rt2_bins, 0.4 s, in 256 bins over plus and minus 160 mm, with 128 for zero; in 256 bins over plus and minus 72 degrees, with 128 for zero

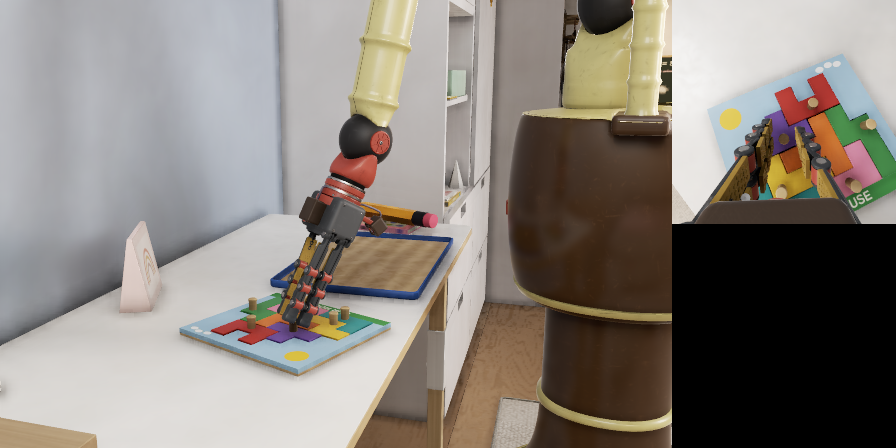R 428 482 54, 27 37 -89, 81 -58 1, 30. Camera -53 1347 400, 42 -88 -22, -91 -42 -1

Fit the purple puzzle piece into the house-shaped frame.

0 122 121 169 128 128 128 198
